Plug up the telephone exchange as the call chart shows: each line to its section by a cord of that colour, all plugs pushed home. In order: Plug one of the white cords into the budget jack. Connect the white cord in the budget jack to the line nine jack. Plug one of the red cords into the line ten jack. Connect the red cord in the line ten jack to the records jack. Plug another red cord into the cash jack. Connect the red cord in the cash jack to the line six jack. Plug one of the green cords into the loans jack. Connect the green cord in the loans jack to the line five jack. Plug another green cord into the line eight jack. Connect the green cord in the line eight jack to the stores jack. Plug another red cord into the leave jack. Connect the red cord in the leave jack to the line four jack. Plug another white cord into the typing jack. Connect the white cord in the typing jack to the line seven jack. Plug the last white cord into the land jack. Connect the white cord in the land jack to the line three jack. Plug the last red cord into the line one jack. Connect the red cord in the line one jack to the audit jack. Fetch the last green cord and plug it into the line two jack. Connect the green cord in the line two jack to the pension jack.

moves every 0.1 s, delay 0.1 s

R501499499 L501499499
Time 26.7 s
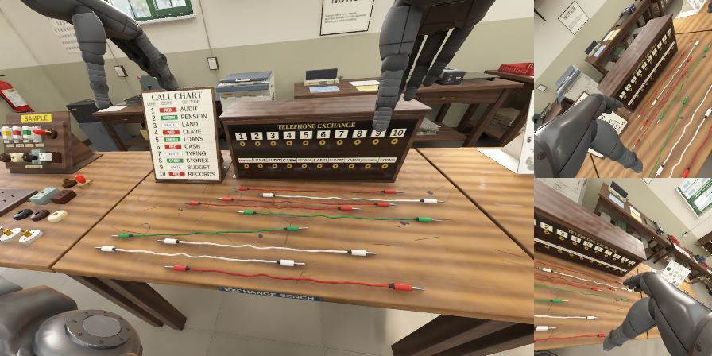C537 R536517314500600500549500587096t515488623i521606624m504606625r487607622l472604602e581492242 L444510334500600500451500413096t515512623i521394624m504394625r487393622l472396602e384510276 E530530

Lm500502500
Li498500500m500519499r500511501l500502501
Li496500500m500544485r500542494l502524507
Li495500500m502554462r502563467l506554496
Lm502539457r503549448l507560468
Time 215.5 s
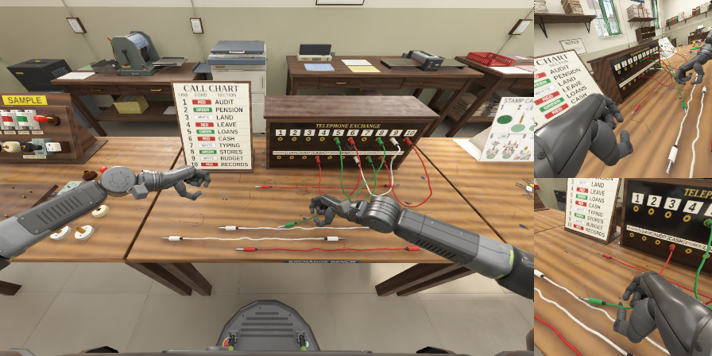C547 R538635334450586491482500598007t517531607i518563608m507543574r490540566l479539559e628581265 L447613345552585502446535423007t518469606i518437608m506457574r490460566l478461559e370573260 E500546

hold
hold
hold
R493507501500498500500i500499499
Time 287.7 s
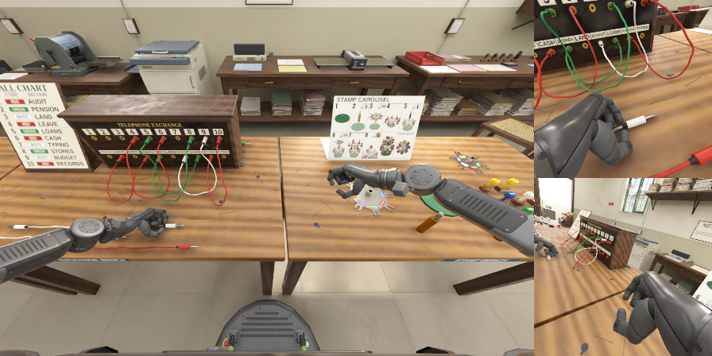C547 R552611347447585501445466576007t517531606i518563608m507544574r490541566l479539560e631570264 L404651332551586501502500400004t518467606i518440608m507456574r490460566l478461559e364564247 E500546

Li500505500
Li500505500
Lt499498500i500505500
Lt499502500i500501500
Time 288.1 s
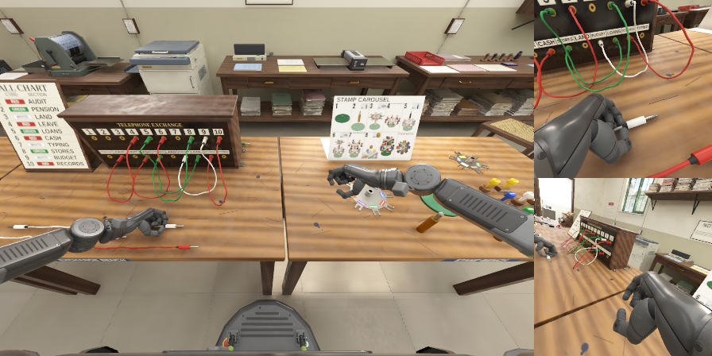C547 R552611347447585501445466576007t517531606i518563608m507544574r490541566l479539560e631570264 L404651332551586501502500400000t518464606i519445608m507456574r490460566l478461559e364564247 E500546

Lt500497498i501504498m500500499r500500499
Lt500493496i501507496m500500497r500500497l501500497
L500501499t500491496i501508496
L500498499m500500497r500500497
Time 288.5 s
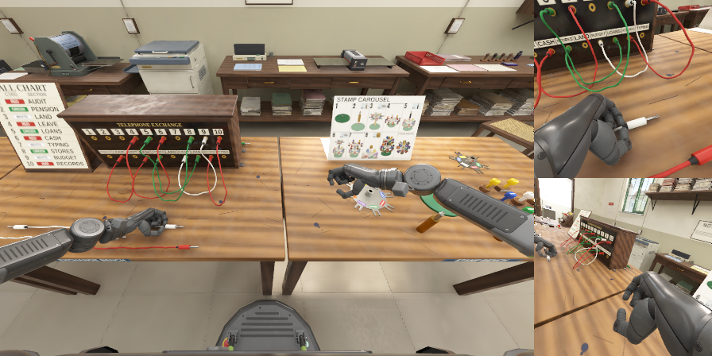C547 R552611347447585501445466576007t517531606i518563608m507544574r490541566l479539560e631570264 L404651332551586501502500400000t518464605i519447607m507456572r490460564l479461557e364564247 E500546

L500494499m500500497r500500497l501500498
L501487500t500493497m500500497r500500497l500500498
L501482500t500496498i501505498m500500497r500500497l500500498
L500477500i501504498m500500497r500500497l500500498
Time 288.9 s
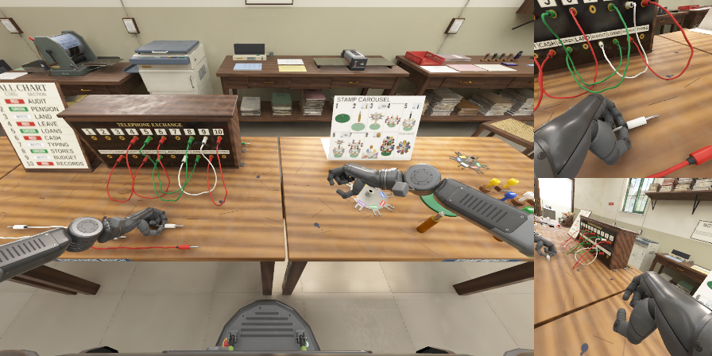C547 R552611347448585501445466576007t517531606i518563608m507544574r490541566l479539560e631570264 L404648332551586501502500400000t518463606i519447608m507456569r490460561l479460555e364561246 E500546

L500475500t500496498m500500497r500499498l500499498
L500483500m500500497
L501493500m500499498r500499499l500499499
hold
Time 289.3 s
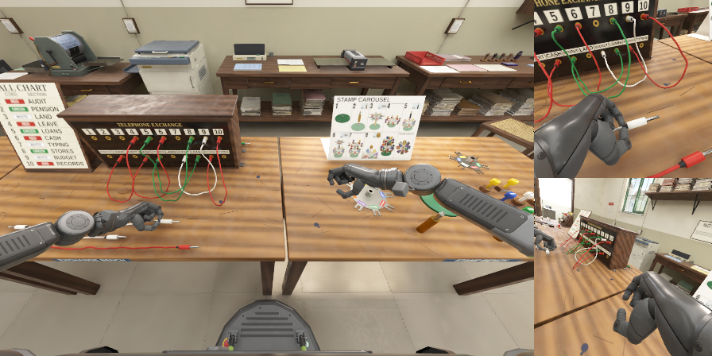C547 R552611347447585501445466576007t517531606i518563608m507544574r490541566l479539560e631570264 L404641331551586501502500400000t518464606i519447608m507456565r490459558l478460552e363558244 E500546

hold
Lr500498499
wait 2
L499499500
hold
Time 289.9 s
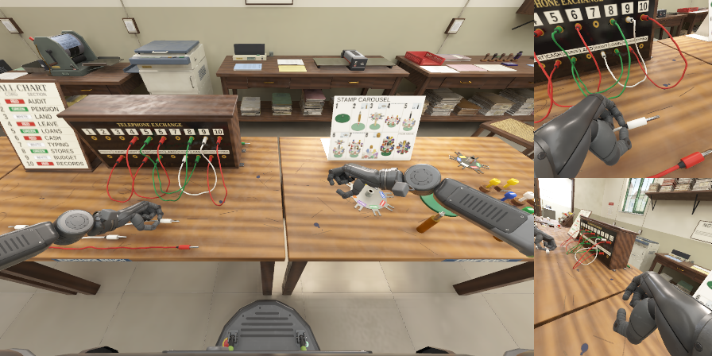C547 R552611347448585501445466576007t517531606i518563608m507544574r490541566l479539560e631570264 L404640332551586501502500400000t518464606i519447608m507455564r490457557l478459552e363558244 E500546

hold
hold
L503499499499496501500t500494497i501506497
L507498499498492501500m500500499r499500499l500499499
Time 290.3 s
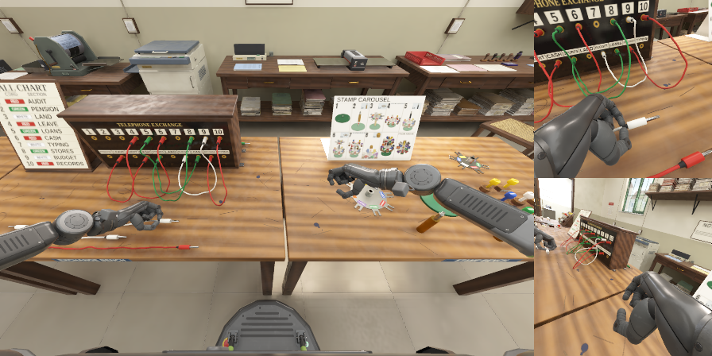C547 R552611347448585501445466576007t517531606i518563608m507544574r490541566l479539560e631570264 L404640332551586501503500400000t518464606i519447608m507455564r490457557l478459552e363557243 E500546

L510496499497490501500
L510495499497490501500
L510495500497490501500
L510496500497489500500
